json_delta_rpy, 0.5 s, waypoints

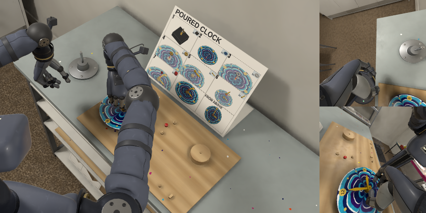R 578 -178 73, -3 -1 -100, -97 -26 3, 12, tips 18 27 106, 18 67 108, 6 43 74, -10 40 65, -22 40 58. L 599 37 147, -5 -57 -82, -7 -81 58, 32, tips 15 -23 124, 24 -70 125, 6 -70 125, -10 -41 66, -22 -39 60. Base. Camera -191 -281 1112, 60 -2 -80, 5 -100 6

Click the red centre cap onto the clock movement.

{"right": {"position": {"x": -0.2, "y": 0.0, "z": 8.9}, "rotation": {"roll": 0.0, "pitch": 0.1, "yaw": 0.0}, "thumb": {"thumb_x": -0.1, "thumb_y": 0.1, "thumb_z": -0.1}, "index": {"index_x": 0.0, "index_y": 0.1, "index_z": 0.0}, "middle": {"middle_x": 0.0, "middle_y": 0.7, "middle_z": -0.7}, "ring": {"ring_x": 0.0, "ring_y": -0.1, "ring_z": 0.9}, "little": {"little_x": 1.0, "little_y": 0.0, "little_z": 1.5}}, "left": {"position": {"x": 0.1, "y": 0.2, "z": -0.1}, "thumb": {"thumb_x": -0.1, "thumb_y": -0.1, "thumb_z": 0.0}, "index": {"index_x": 0.0, "index_y": -0.1, "index_z": 0.0}, "middle": {"middle_x": 0.0, "middle_y": 0.5, "middle_z": -0.1}, "ring": {"ring_x": 0.0, "ring_y": 0.0, "ring_z": -0.6}, "little": {"little_x": 0.7, "little_y": -0.1, "little_z": -0.6}}}
